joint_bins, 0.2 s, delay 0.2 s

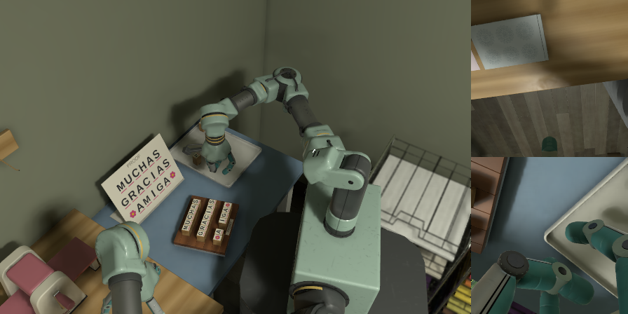R joints 99 65 -93 123 -120 112 -62, 396 -316 85, 0 1 -100, -12 -99 -1, 35, tips 0 27 106, 21 13 147, -21 13 146. L joints 126 47 -99 111 -102 120 -67, 411 226 248, 0 0 -100, 0 -100 0, 142, tips 0 82 147, 71 -41 147, -71 -41 147. Torso joints 255. Base. Camera 119 580 1161, 16 -66 -73, -97 -23 0

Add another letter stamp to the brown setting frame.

127 134 124 107 126 126 105 62 128 128 128 128 128 128 128 128 128 128 128 128 128 128 128 128 255 128 128 128 128 128 128 128 128 128 128 128 128 128
